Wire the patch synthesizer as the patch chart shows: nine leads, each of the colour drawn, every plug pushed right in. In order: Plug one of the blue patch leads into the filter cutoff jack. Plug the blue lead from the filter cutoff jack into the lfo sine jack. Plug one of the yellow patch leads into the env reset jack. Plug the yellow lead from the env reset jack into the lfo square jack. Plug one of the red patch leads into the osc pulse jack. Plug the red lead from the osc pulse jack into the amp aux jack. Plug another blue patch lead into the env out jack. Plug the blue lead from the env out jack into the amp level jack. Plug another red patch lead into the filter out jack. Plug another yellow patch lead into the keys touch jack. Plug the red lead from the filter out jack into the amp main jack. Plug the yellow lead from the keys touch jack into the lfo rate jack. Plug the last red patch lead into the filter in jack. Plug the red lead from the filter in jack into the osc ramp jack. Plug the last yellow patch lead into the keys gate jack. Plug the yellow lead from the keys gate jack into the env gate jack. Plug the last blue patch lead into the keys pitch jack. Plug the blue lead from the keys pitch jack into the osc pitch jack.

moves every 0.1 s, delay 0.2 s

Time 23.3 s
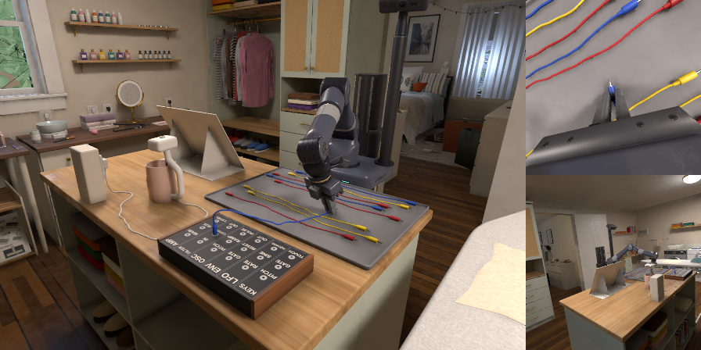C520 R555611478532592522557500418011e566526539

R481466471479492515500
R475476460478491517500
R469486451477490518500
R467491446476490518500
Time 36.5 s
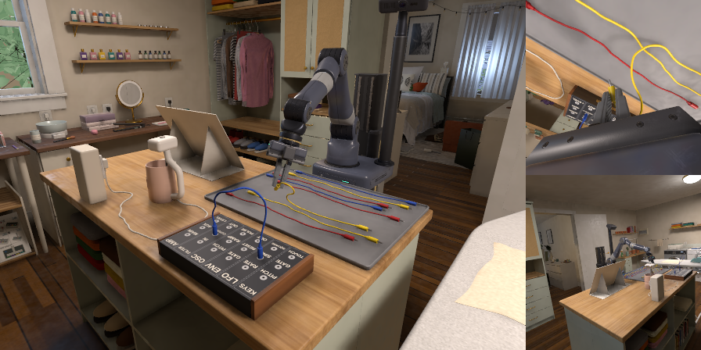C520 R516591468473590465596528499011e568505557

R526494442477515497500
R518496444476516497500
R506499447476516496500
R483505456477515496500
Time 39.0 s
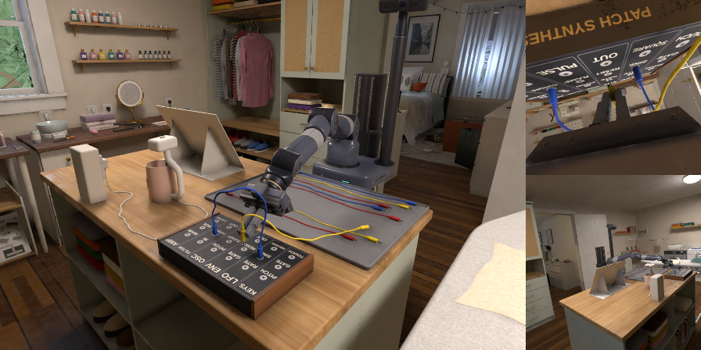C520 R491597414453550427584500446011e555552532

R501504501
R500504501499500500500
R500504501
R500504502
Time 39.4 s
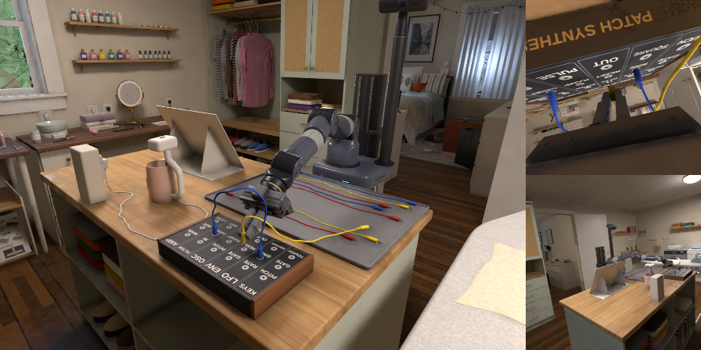C520 R491599414454549426584500446011e555553532

R500503502
R500503502
R500505502
R501506502
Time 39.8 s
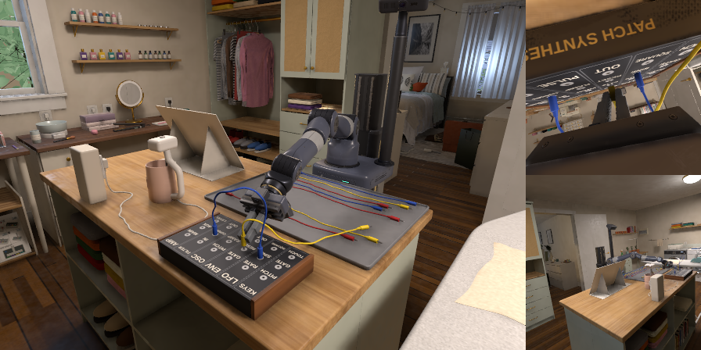C520 R491600414453548426584499447011e555553532

R501508502501500499500
R501508502502500499500
R501508502
R501510503502500499500
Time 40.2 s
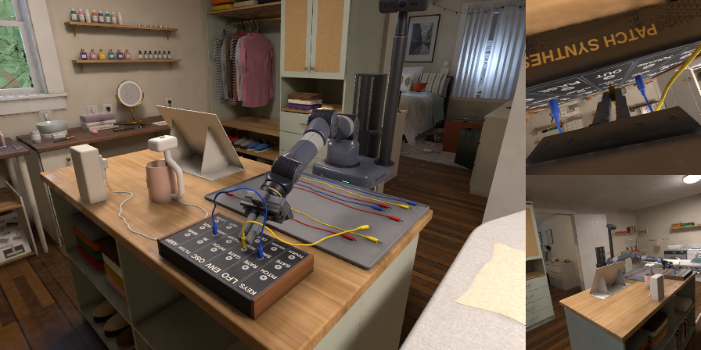C520 R491601414453548426584499446011e555554531

R501512503
R501513503503500498500
R501515503
R501513503
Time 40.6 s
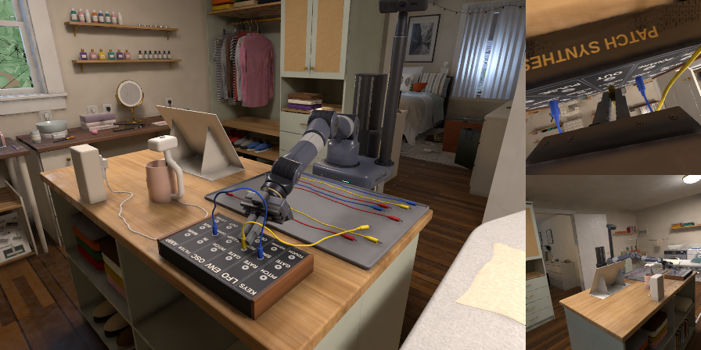C520 R491602414453548426584499446011e555555531

hold
R501511503
R501509503502500499500
R501507502
R501505502
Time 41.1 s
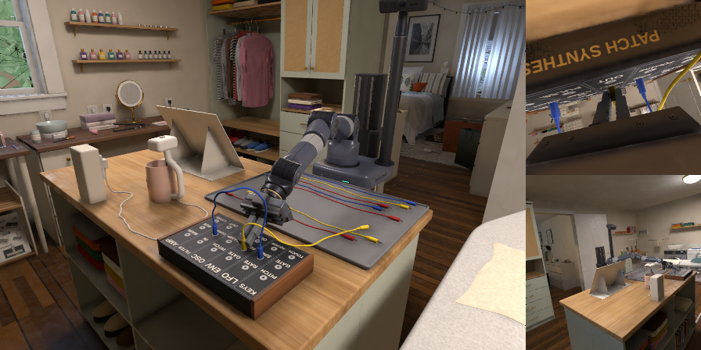C520 R491603414454548426585499447011e555555531

R500504502501500499500
R500502502
R500501501
hold
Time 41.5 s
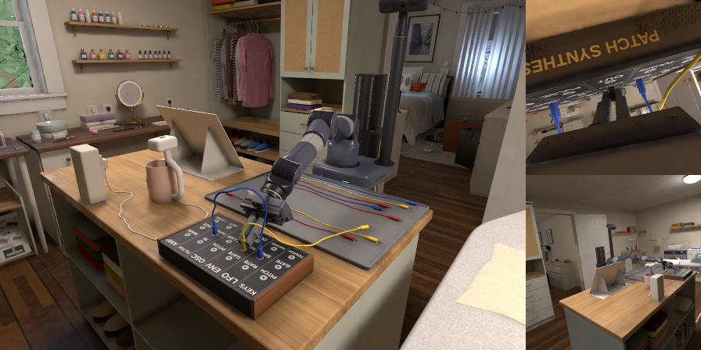C520 R491603414454548426585499447011e555555531

hold
R500499501500500500500
hold
hold
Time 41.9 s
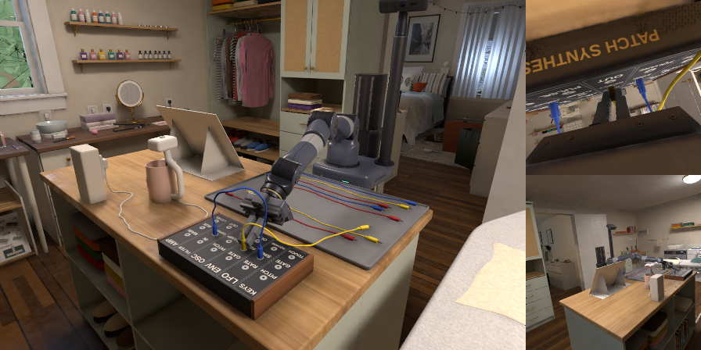C520 R491603414454549426585499447011e555555531

hold
hold
R500499501500500500518
R500500502
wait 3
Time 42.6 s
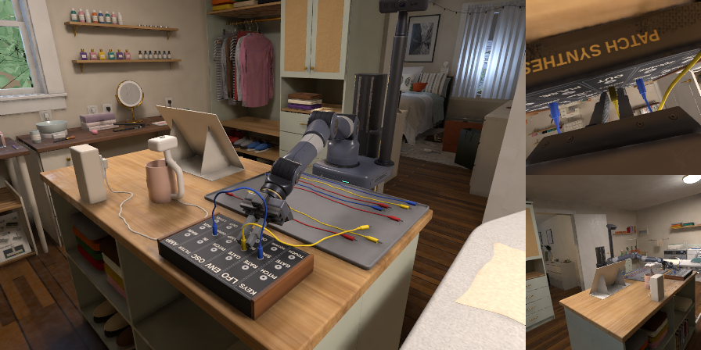C520 R491603414454549426585500447027e555555531

hold
R504495506502500498500
R510487517507500495500
R519478529510500493500
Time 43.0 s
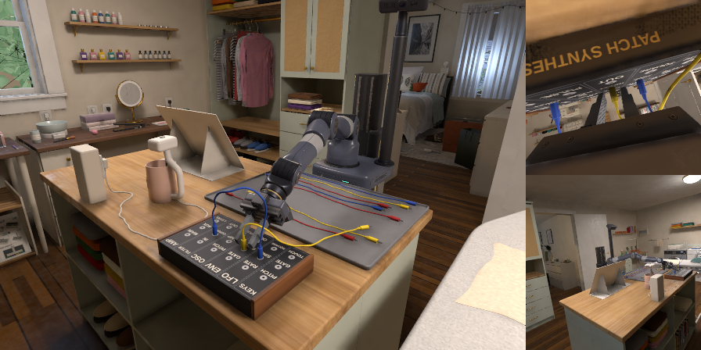C520 R491603415454551427584499447029e555553532

R528473540511499493500
R538472543509500494500
R547473539506501495500
R553478533506503492500
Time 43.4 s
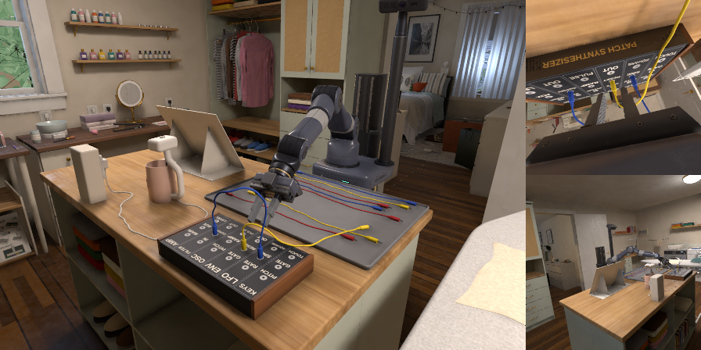C520 R503592429460564435585499447029e561526540

R557482531510507484500
R556487534514510477500
R551491540516512474500
R546495545517513473500
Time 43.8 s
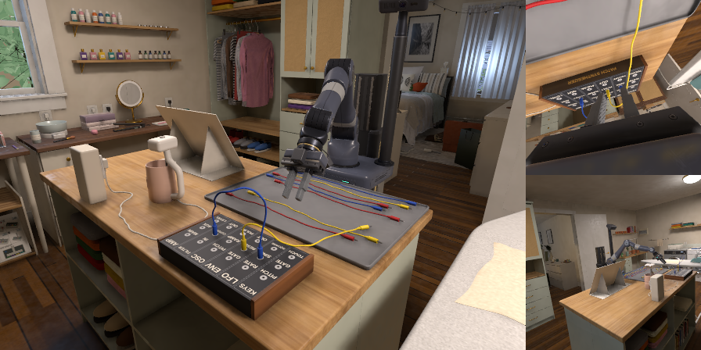C520 R526584443470580448578489438029e572510550

R544497546517513472500
R545499537517512472500
R549499521518512473500
R553501504518513473500
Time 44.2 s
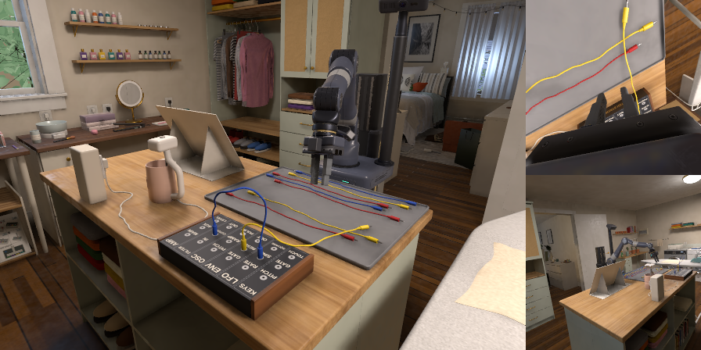C520 R546583461497596472557479421029e575504555

R555504489518513473500
R549512483519512473500
R538525484519512474500
R525537489517512475500
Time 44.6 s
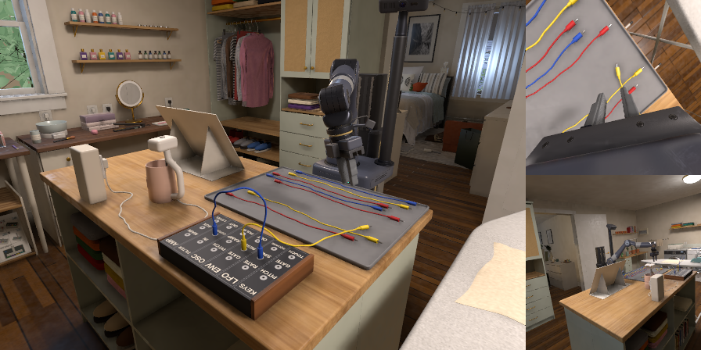C520 R568585458532595495533484407029e574519541

R511546495515510478500
R503547498511508483500
R500538500506504491500
R501524501
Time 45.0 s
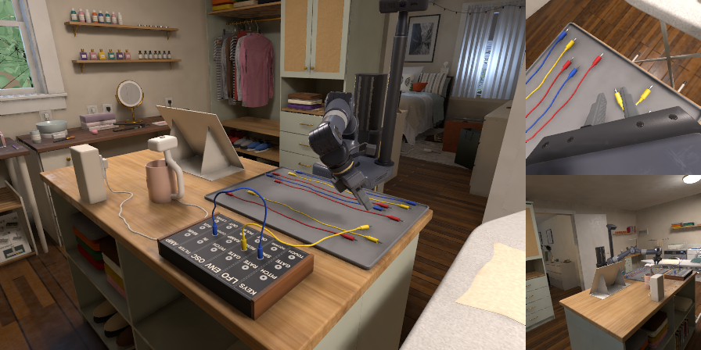C520 R574604454560580508515499401029e567544529

R501511501500500499500
hold
hold
hold
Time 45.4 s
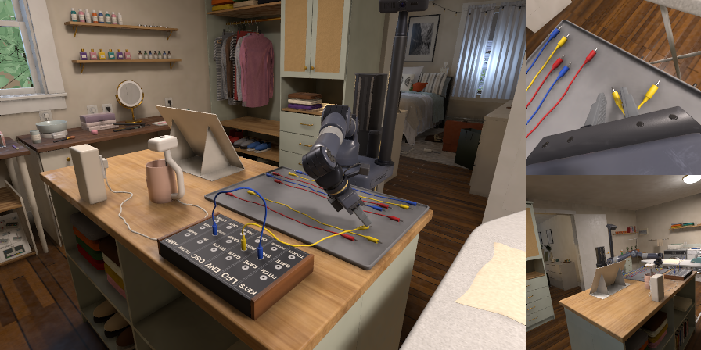C520 R575610454562578509514500401029e566550528

hold
R497501499499502503500
R495503497499503505500
R497504499500502504500
R499505500500501502500
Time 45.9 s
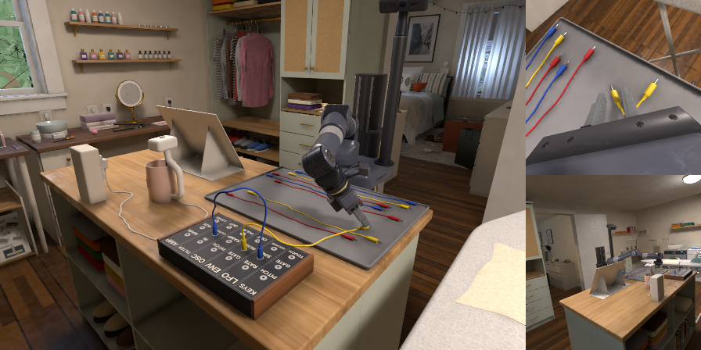C520 R574611454560580507512500401029e566548528

R500506501
R500506501
R500505501
R500504501
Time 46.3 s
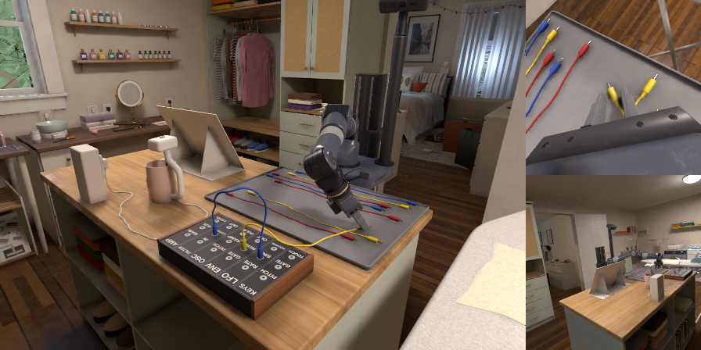C520 R573614453558581507511500401029e566549528

hold
hold
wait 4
R500500501500500500471
hold
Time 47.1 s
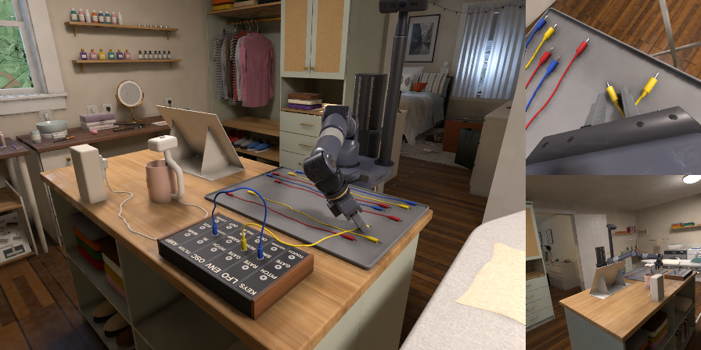C520 R573615453558581507511500401029e566550528

hold
R500500502
hold
hold
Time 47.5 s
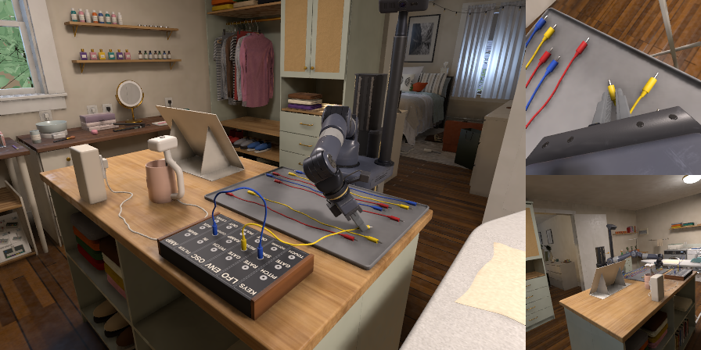C520 R573615453558581507511500401011e566550528

R499495501
R497482500499499502500
R494469498496497507500
R491465495492494515500
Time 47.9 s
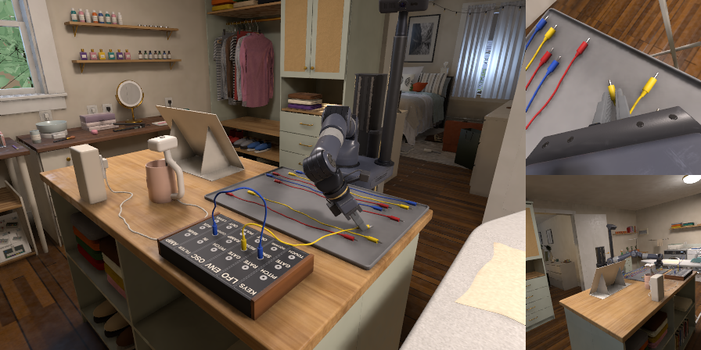C520 R573612453557582506512500401011e566549528

R487469491489492522500
R481475487487491525500
R476481482486490526500
R471488478487490526500
